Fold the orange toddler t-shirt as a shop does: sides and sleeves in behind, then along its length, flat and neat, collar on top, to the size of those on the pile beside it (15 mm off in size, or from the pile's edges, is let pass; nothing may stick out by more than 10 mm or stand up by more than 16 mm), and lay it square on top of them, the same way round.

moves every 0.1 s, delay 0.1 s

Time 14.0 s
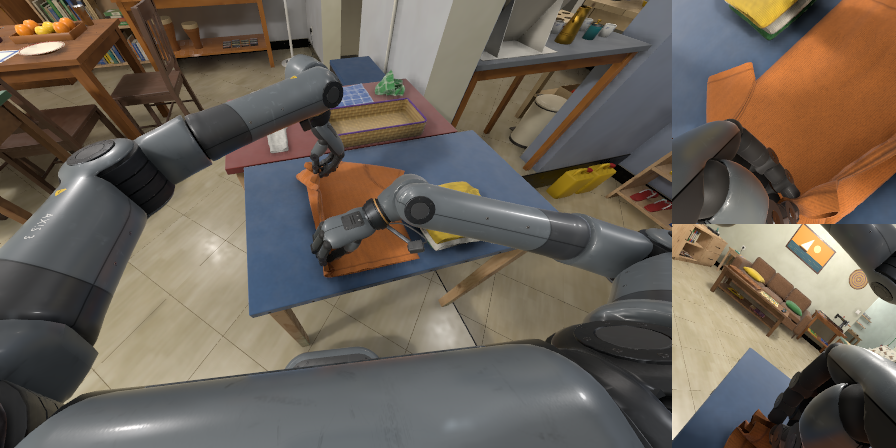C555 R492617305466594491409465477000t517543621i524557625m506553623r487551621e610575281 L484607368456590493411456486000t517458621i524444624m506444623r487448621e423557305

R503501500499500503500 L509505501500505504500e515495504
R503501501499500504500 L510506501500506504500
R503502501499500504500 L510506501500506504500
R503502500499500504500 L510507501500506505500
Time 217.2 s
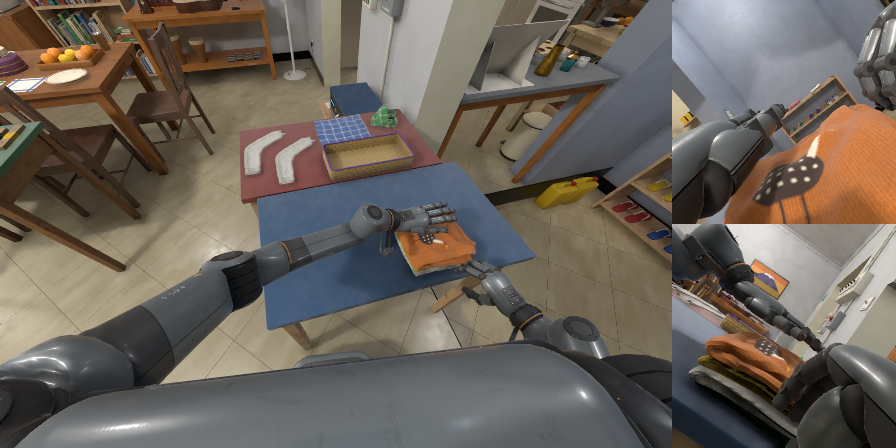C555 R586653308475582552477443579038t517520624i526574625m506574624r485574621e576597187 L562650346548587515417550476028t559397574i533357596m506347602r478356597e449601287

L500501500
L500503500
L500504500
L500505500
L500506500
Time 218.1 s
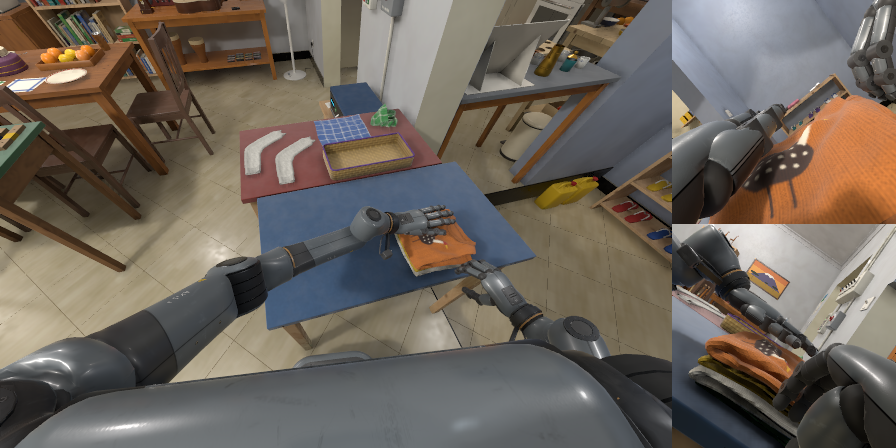C555 R586653308475582552477443579038t517520624i526574625m506574624r485574621e577597187 L562654346548587515417550476028t559397574i533357596m506347602r478356597e452603284

L500506500
L500506500
L500505500
L500505500e502500500
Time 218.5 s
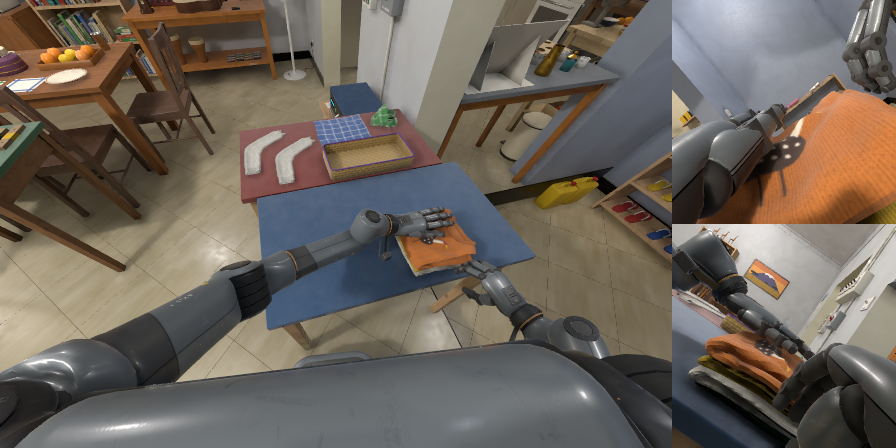C555 R586653308475582552477443579038t517520624i526574625m506574624r485574621e577597187 L562656346548587515417550476028t559397574i533357596m506347602r478356597e454604283

L500505500e502500500
L499506500e503501499
L500506500e503501498
L500505500e504501498
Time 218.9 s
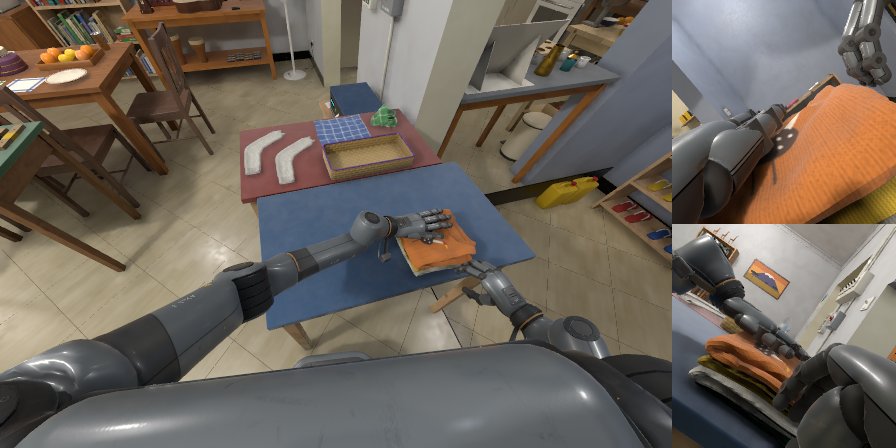C555 R586653308475582552477443579038t517520624i526574625m506574624r485574621e577597187 L562659346548587514417550476028t559397574i533357596m506347602r478356597e455604283

L500505500e504501498
L500505500e504500498
L500505500e503500499
L500504500e502500500
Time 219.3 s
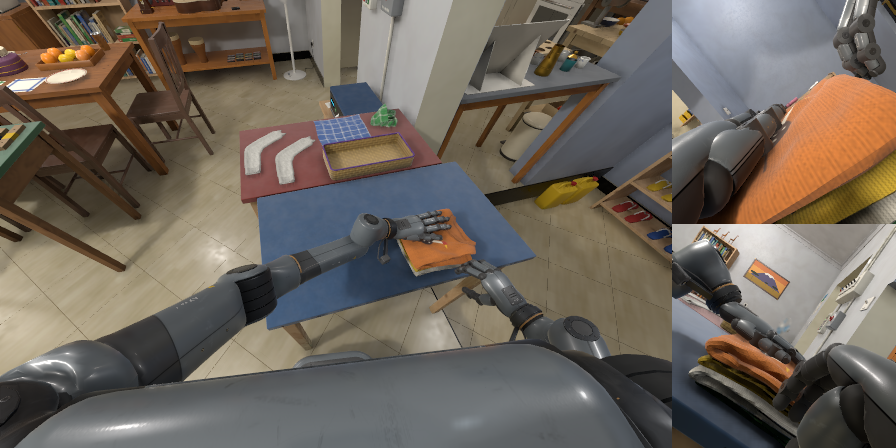C555 R586653308475582552477443579038t517520624i526574625m506574624r485574621e577596187 L562661346548587515417550476028t559397574i533357596m506347602r478356597e456604282

L500503500e501500500
Le500499500
Lt499500500
hold
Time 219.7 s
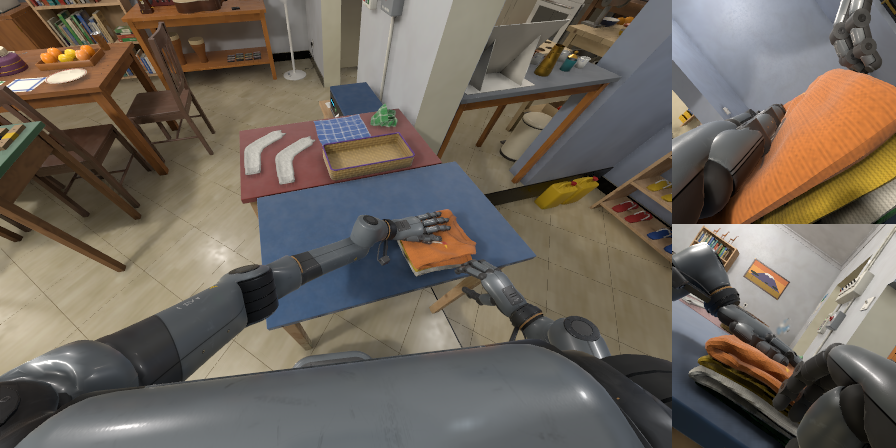C555 R586653308475582552477443579038t517520624i526574625m506574624r485574621e577596187 L562662346548587515417550476028t559397574i533357596m506347602r478355597e457604282

hold
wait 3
R500500501
R499499502
R499499502 Lt501500500
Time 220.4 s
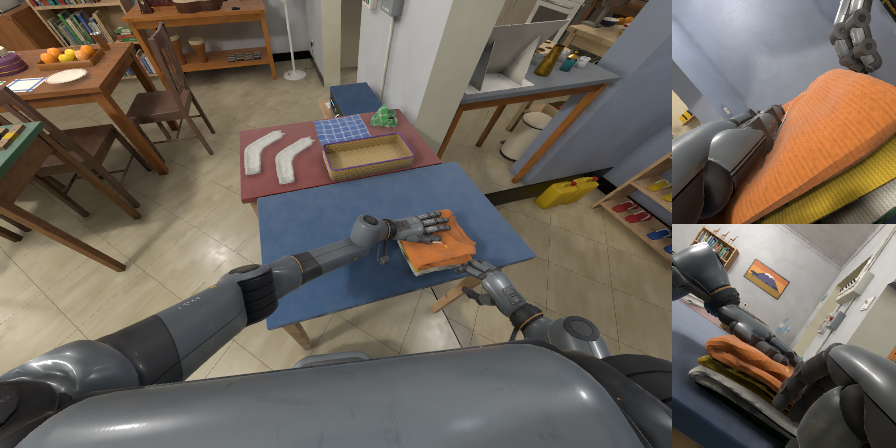C555 R586653308475582552477443579038t517520624i526574625m506574624r485574621e577597188 L562662346548587515417550476028t557397574i533357596m506347602r478355597e457604282

R499499503
R499499504
R499499504
R499500504
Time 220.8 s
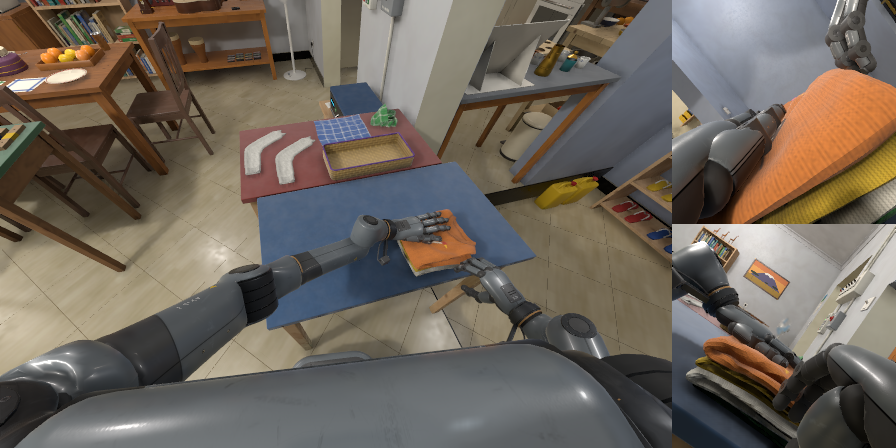C555 R586652309475582552477443579038t517520624i526574625m506574624r485574621e577597188 L562662346548587515417550476028t559397574i533357596m506347602r478355597e457604282

R499500504
R499500503 Lt499500500
R499500503
R499499504
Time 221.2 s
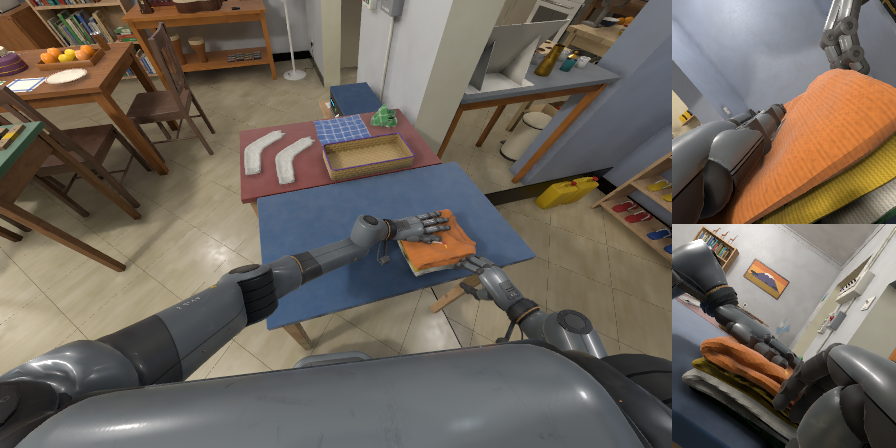C555 R585652311475582552477443579038t517520624i526574625m506574624r485574621e578597189 L562662346548587515417550476028t558397574i533357596m506347602r478355597e457604282

R499499504
R499500504
R499500503
R499500503
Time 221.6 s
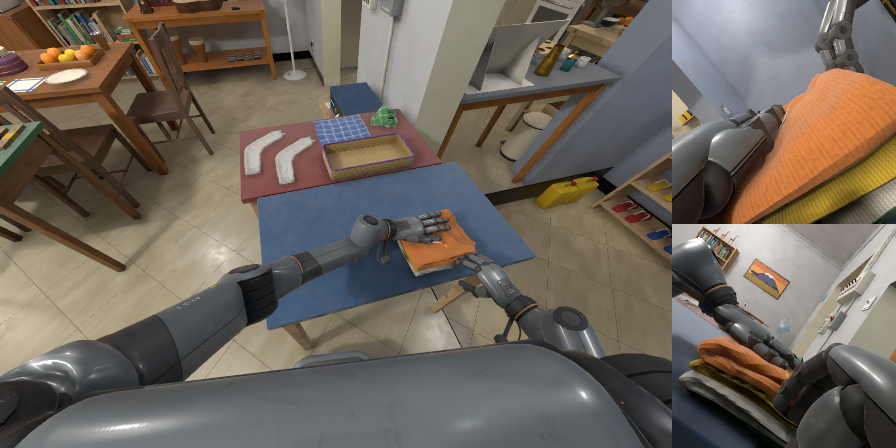C555 R585652313475582552477443579038t517520624i526574625m506574624r485574621e579598190 L562662346548587515417550476028t558397574i533357596m506347602r478355597e457604282

hold
hold
R500500500
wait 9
R500500501
R499499502
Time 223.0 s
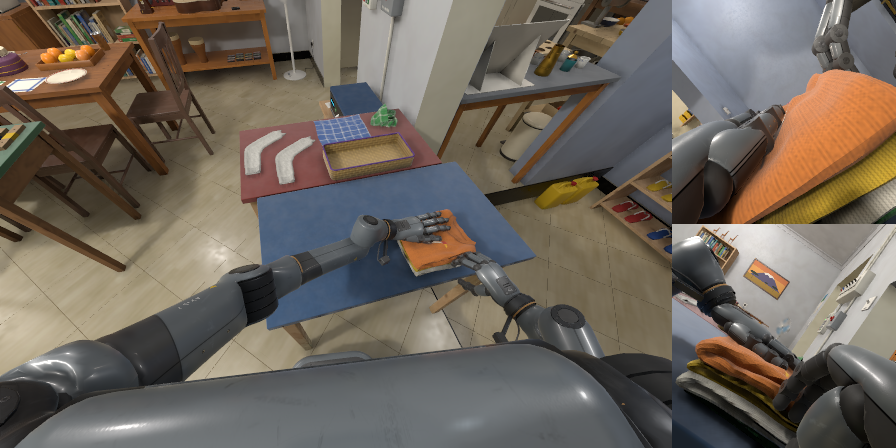C555 R584652313475582552477443579038t517520624i526574625m506574624r485574621e580598190 L562662346548587515417550476028t558397574i533357596m506347602r478355597e457604282

R499499503
hold
R499500502
R499500503
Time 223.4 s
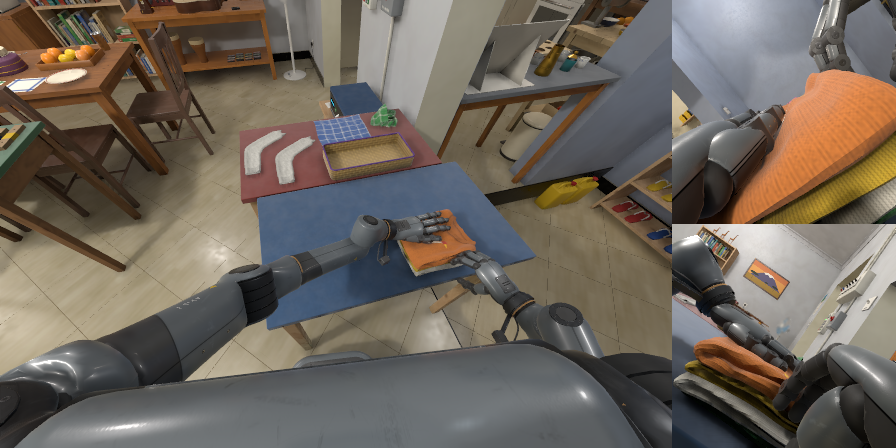C555 R584652314475582552477443579038t517520624i526574625m506574624r485574621e580598191 L562662346548587515417550476028t558397574i533357596m506347602r478355597e457604282

hold
R500499502
hold
hold
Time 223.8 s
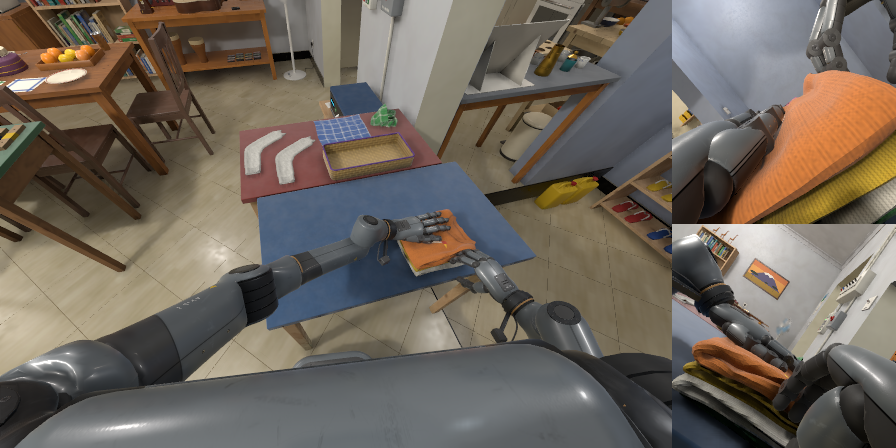C555 R584652315475582552477443579038t517520624i526574625m506574624r485574621e581598191 L562662346548587515417550476028t558397574i533357596m506347602r478355597e457604282

hold
R500500499
hold
R501500498
R501500496e501497498
R501500496
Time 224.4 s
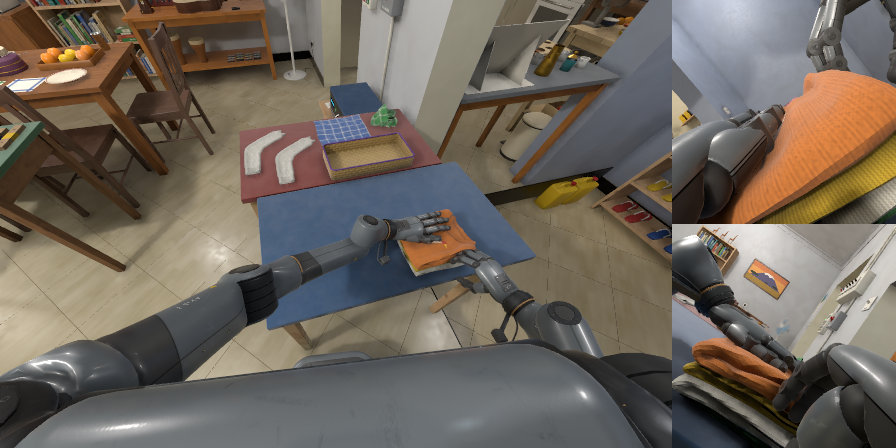C555 R584652315475582552477443579038t517520624i526574625m506574624r485574621e580598191 L562662346548587515417550476028t558397574i533357596m506347602r478355597e457604282

R500500496
R500500497
R501500498
hold
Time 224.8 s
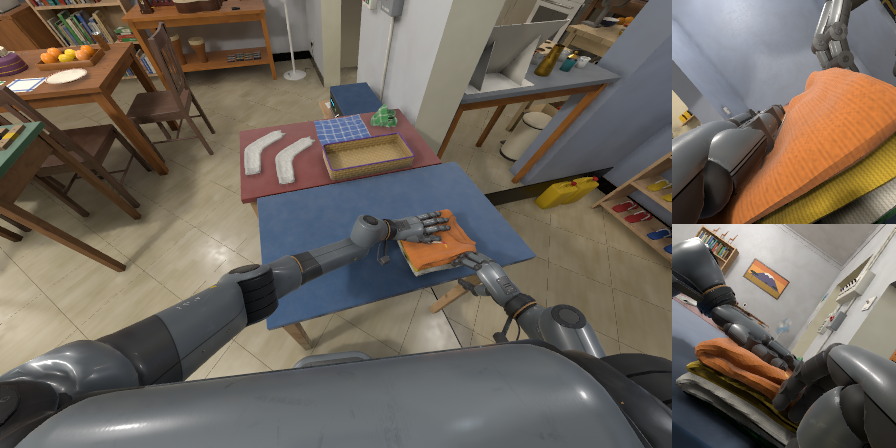C555 R584652313475582552477443579038t517520624i526574625m506574624r485574621e580597190 L562662346548587515417550476028t558397574i533357596m506347602r478355597e457604282

hold
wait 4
R500500499 L500500499
R500500498 L500500498
R500500498 L500501497e497499502
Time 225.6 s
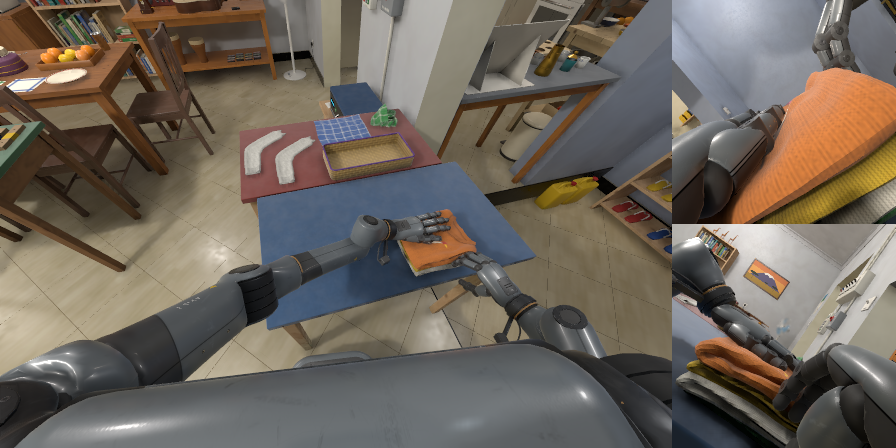C555 R585652313475582552477443579038t517520624i526574625m506574624r485574621e580597190 L562662346548587515417550476028t558397574i533357596m506347602r478355597e457604282

R500500498 L500501497e497499503
L501500497e497499502
R501501499 L501501498e498500501
R501500498 L501501498e498500501
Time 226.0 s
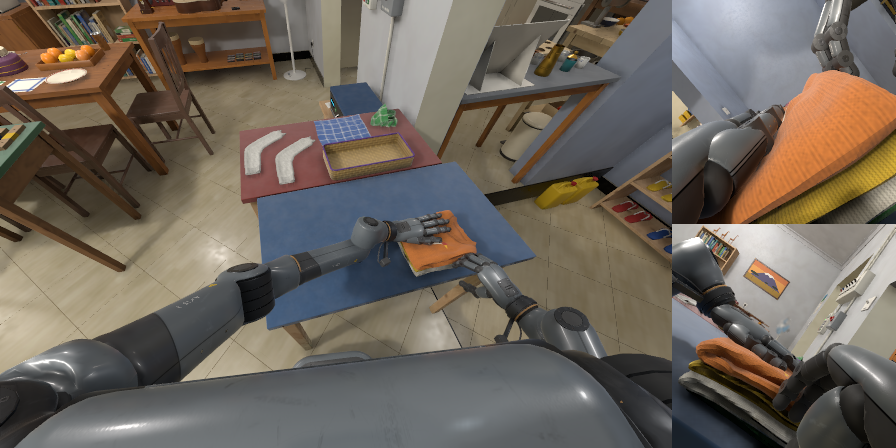C555 R585652312475582552477443579038t517520624i526574625m506574624r485574621e580597190 L563662345548587515417550476028t558397574i533357596m506347602r478355597e455604283

R500500498 L500501497e498500501
R500500499 L500500497e498499501
R500500499 Le499499501
hold
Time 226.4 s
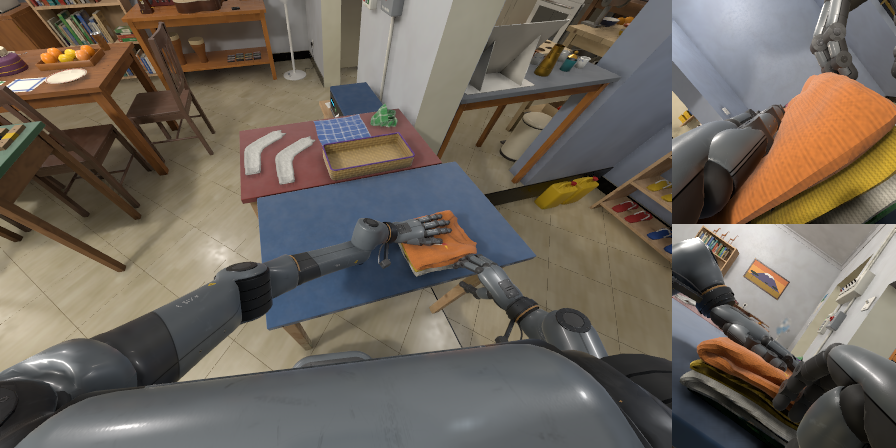C555 R585652311475582552477443579038t517520624i526574625m506574624r485574621e579597189 L563663344548587515417550476028t558397574i533357596m506347602r478355597e455604283

hold
hold
hold
R501498500501500500500 Lt501500500
R502496500502500500500
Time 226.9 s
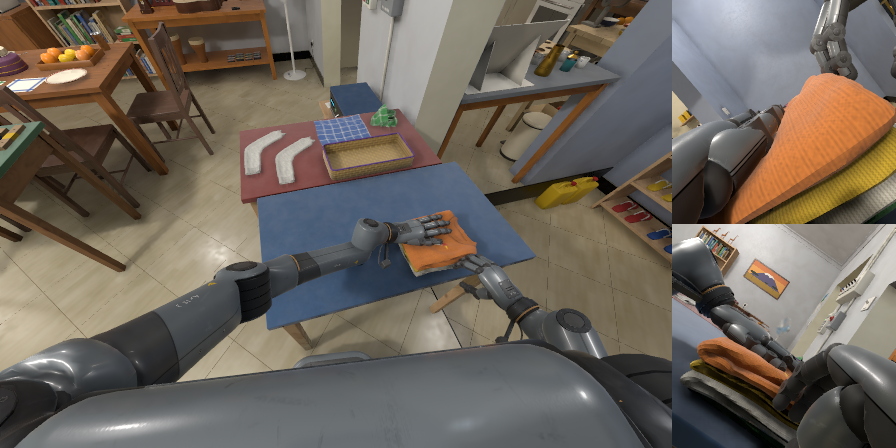C555 R585652311475582552477443579038t517520624i526574625m506574624r485574621e579597189 L563663344548587515417550476028t558397574i533357596m506347602r478355597e454604283

R502495500503501500500
R502493500504501501500
R502492500505501501500 Lt499500500
R503491500506501501500
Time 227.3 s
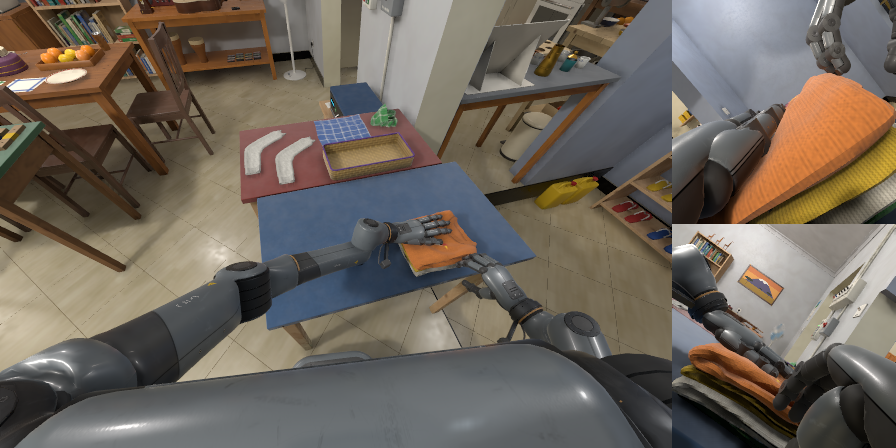C555 R586649311475579556478439576038t517520624i526574625m506574624r485574621e576598189 L563663344548587515417550476028t559397574i533357596m506347602r478355597e454604283

R503490500506501501500
R503491501506501501500
R502492502506500501500
R502492503506501501500e494505502
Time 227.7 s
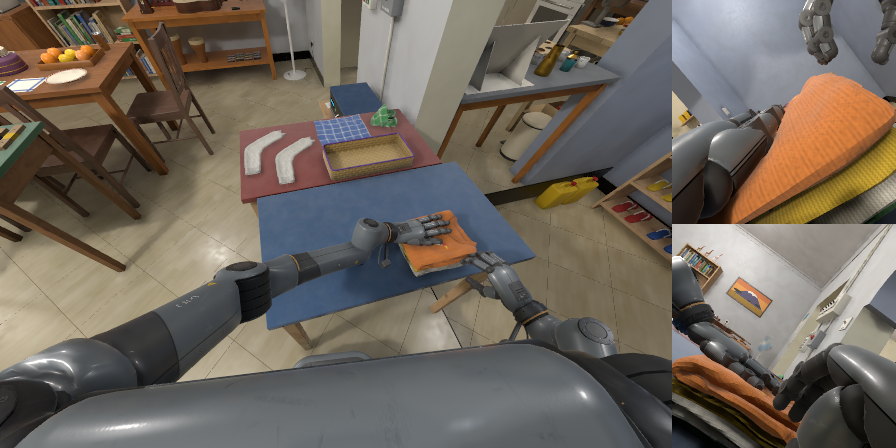C555 R587645312475573564480432570038t517520624i526574625m506574624r485574621e572600189 L563663344548587515417550476028t558397574i533357596m506347602r478355597e454604283

R502492503506501501500e498502501
R502492505506501501500e499502502
R501492507506501501500e500504504
R500493509506501501500e501505505
